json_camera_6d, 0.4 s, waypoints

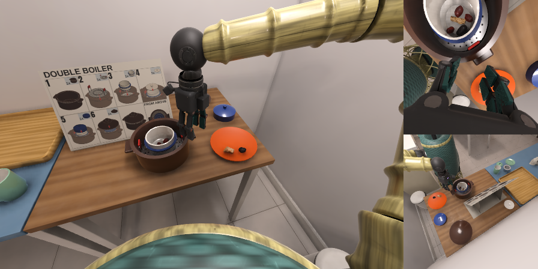R -29 -23 496, -1 72 70, 57 -57 59, 54. Head -1 44. Camera 464, 0 -72 -69
{"arm": {"position": [-0.029, -0.023, 0.496], "rotation": [-0.820, -0.402, 0.407, 0.572, -0.569, 0.591], "gripper": 0.054}, "head": [-0.013, 0.767]}

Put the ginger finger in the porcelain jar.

{"arm": {"position": [0.108, 0.025, 0.542], "rotation": [-0.933, -0.252, 0.258, 0.360, -0.648, 0.671], "gripper": 0.054}, "head": [-0.013, 0.767]}
